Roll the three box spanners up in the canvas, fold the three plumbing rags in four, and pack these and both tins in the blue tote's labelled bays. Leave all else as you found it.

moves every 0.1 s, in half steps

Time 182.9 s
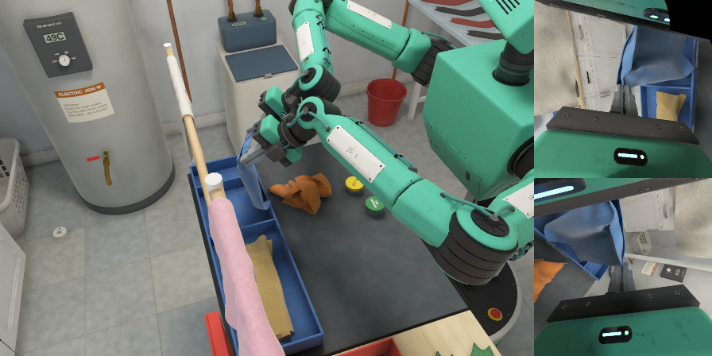C545 R484669455424564510436423508003e528627542 L480671427424564510564577492002e577640347

hold
R503498500
hold
hold
hold
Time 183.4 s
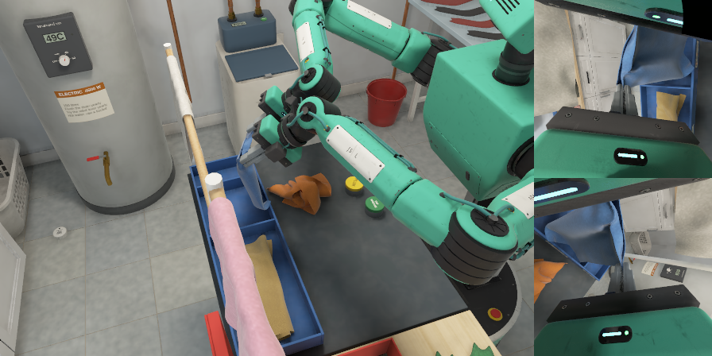C545 R484670455424564510436423508003e527627542 L480671427424564510564577492002e576640347

R504498502 L503498503e500494503
hold
hold
hold
hold
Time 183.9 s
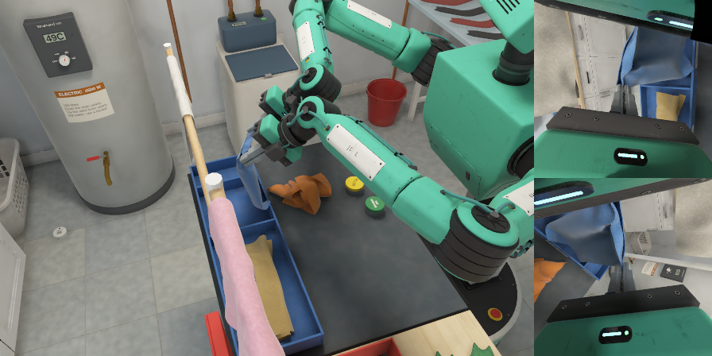C545 R484670455424564510436423508003e528627543 L480671427424564510564577492002e577639347

hold
hold
R501494502 L502494499
R500490500 L502490499
R500484500 L502484499
R502478499 L500478500
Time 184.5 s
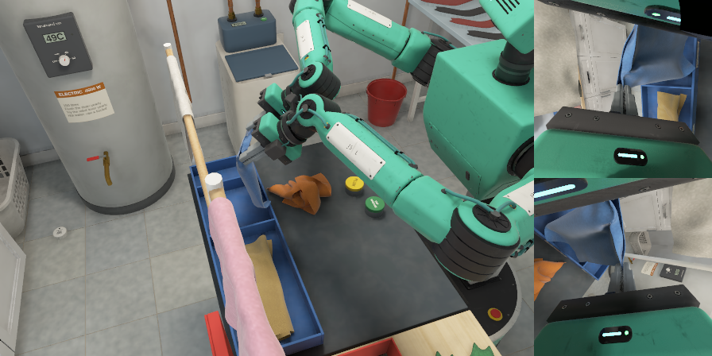C545 R484667455424564510436423508003e528627543 L480669427424564510564577492002e577639347

R502474499 L500474500
R500474500 L501474502
R500474500 L501474502
R500474500 L500474500
R500474500 L500476500
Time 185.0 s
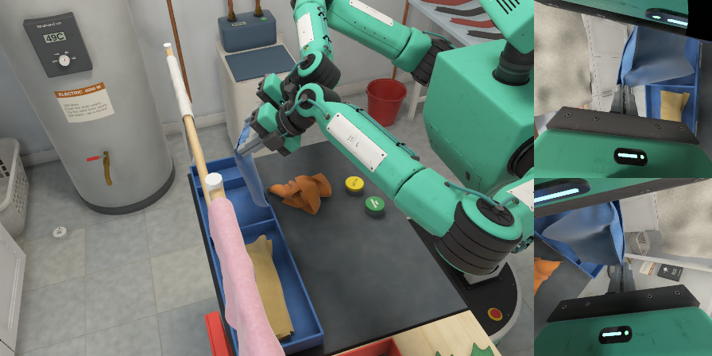C545 R483661455424564510436423508003e529625543 L479662427424564510564576492002e577636348

R499476498 L500476500
R502482499e505490496 L500482500
R502488499 L502488499
hold
hold
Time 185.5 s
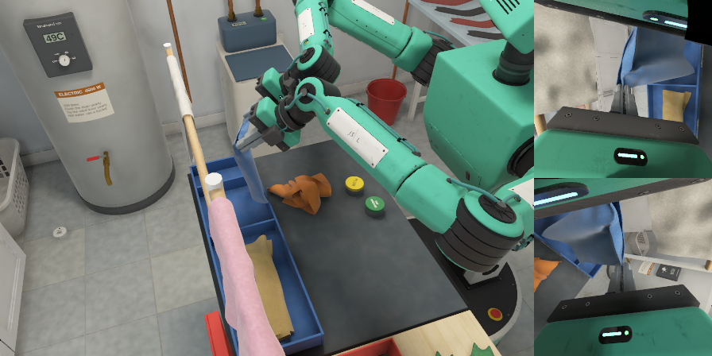C545 R483658455424564510436423508003e530622542 L479659427424564510564577492002e577635349

hold
hold
hold
hold
hold
